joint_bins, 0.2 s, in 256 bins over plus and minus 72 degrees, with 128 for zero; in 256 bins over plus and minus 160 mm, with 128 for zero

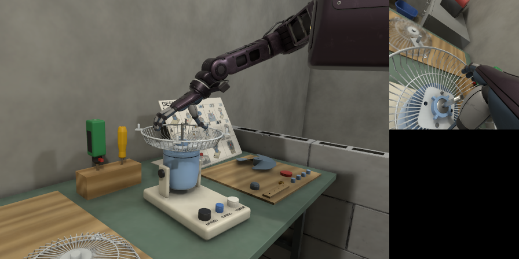R joints 77 66 -105 113 71 -30 4, 443 -190 210, 0 0 -100, 67 74 0, 81, tips 13 -32 89, 18 110 89, 4 111 91, -11 111 87, -26 105 70. Torso joints 786. Base. Camera 92 446 363, 43 -88 -20, -89 -45 4

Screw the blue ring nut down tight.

131 126 125 122 153 127 94 255 128 128 128 128 128 128 128 128 128 128 128 128 128 128 128 129 128 128 128
